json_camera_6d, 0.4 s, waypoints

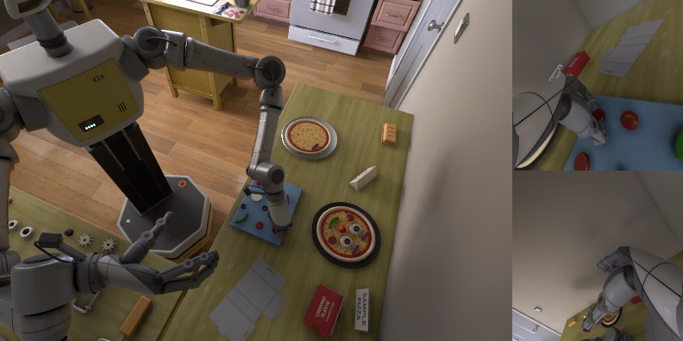R -123 120 501, 66 -52 54, 74 55 -37, 104, tips 9 -10 133, 25 112 135, 7 113 135, -11 113 131. L 73 217 1008, 0 56 83, -38 -76 52, 11, tips 17 -31 122, 18 -70 123, 7 -47 75, -11 -44 67. Camera 1831, 0 -54 -84
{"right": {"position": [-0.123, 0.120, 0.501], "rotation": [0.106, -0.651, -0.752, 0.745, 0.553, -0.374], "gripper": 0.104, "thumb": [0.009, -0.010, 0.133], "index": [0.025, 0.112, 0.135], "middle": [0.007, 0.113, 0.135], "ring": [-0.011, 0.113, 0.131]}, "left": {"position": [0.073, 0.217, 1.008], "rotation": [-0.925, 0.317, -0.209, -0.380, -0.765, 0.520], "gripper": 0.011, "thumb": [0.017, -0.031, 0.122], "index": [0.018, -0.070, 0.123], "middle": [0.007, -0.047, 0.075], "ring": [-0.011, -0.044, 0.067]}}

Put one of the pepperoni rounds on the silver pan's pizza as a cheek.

{"right": {"position": [-0.123, 0.120, 0.501], "rotation": [0.105, -0.651, -0.752, 0.745, 0.553, -0.374], "gripper": 0.104, "thumb": [0.009, -0.010, 0.133], "index": [0.025, 0.112, 0.135], "middle": [0.007, 0.113, 0.135], "ring": [-0.011, 0.113, 0.131]}, "left": {"position": [0.073, 0.217, 1.010], "rotation": [-0.925, 0.317, -0.210, -0.380, -0.765, 0.519], "gripper": 0.011, "thumb": [0.015, -0.031, 0.122], "index": [0.018, -0.070, 0.124], "middle": [0.007, -0.047, 0.074], "ring": [-0.011, -0.045, 0.065]}}
